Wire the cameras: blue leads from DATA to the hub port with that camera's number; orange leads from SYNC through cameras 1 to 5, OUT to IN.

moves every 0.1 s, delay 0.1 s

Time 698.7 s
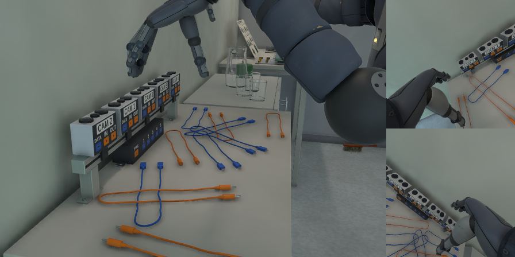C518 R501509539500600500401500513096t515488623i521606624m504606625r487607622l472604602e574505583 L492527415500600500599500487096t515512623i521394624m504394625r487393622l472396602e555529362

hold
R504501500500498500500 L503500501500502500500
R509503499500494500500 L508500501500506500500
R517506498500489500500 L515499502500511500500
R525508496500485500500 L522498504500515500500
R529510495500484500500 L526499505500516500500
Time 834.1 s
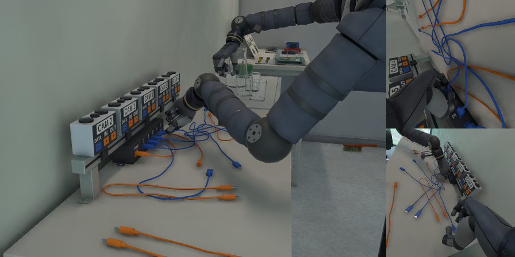C518 R536565608510599486425499434016t517525606i517569608m506544574r490540566l479539560e619503610 L481593524423564494485473405000t522461603i519444606m507455563r490457556l478458551e541565433

L482504494l500500499
L483505493
hold
hold
L489507493
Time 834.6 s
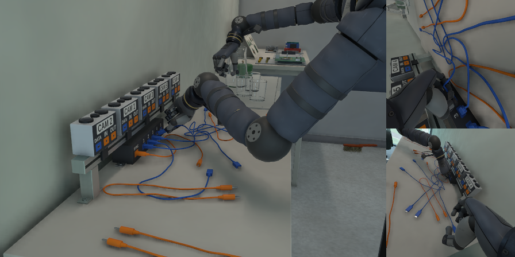C518 R536565608510599486425499434016t517525606i517569608m506544574r490540566l479539560e619503610 L481593524423563494485473405000t522459602i519444606m507455563r490457556l478458551e540565433

L495508492499499499500
L498508493499500499500
L500505496
L500503498
hold
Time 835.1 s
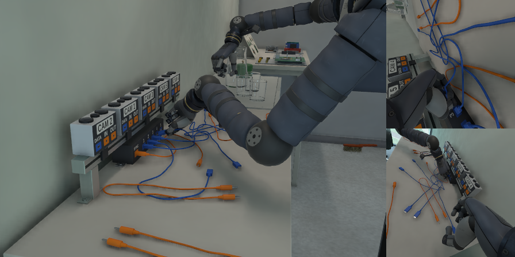C518 R534566607511598486425499434016t517525606i517569608m506544574r490540566l479539560e618503610 L481595522423564493485472405000t519459604i520448606m507455563r490457556l478458551e542567431

L499500500t499500500i500501499m500500502r500501502l500501501
R500500500 L499500500t498505502i499494501m500501507r500501504l501501503
L499500499t498509504i498490502m500500508r500503507l501502507
Lt498509504m500501507r500502507l501501505
Lt498508503m499500505r500501505
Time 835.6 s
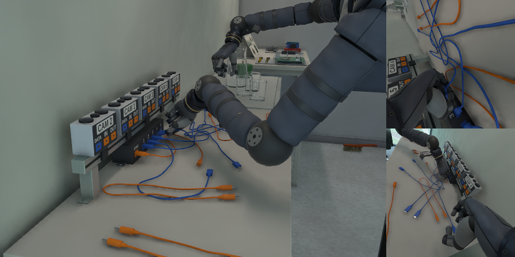C518 R535566608511598486425499434016t517525606i517569608m506544574r490540566l479539560e619503610 L482595523423564493485472405002t519465605i518440608m507456571r490460563l479460557e542567431

R499500500 Lt498507502m499500502l500500502
Lm500500501r500500502
Lt499502501l500500502
Lt500498499
L502499500t501497499
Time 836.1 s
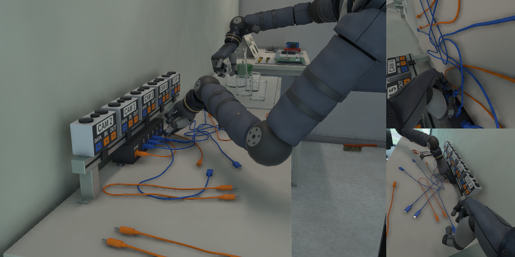C518 R534566608511598486425499434016t517525606i517569608m506544574r490540566l479539560e618503610 L481595522423564493485472405008t517470607i518438608m506456574r490460566l478460559e541566431

L506494499l501501501
L510488498
L516482495
L521480494t500504500i500496500
L518483495
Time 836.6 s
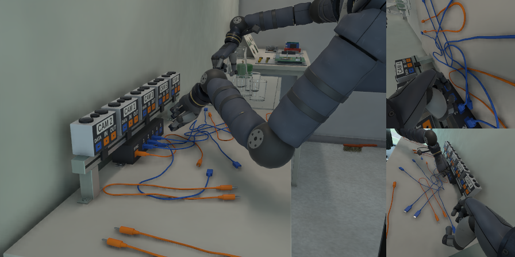C518 R534566608511598486425499434016t517525606i517569608m506544574r490540566l479539560e618503610 L488588521423564494485472405007t518469606i518437608m506456574r490460566l479461560e543568429

L512488497
L506494499
hold
hold
hold
R497500490499505500500t500502500i500499499 L503497497
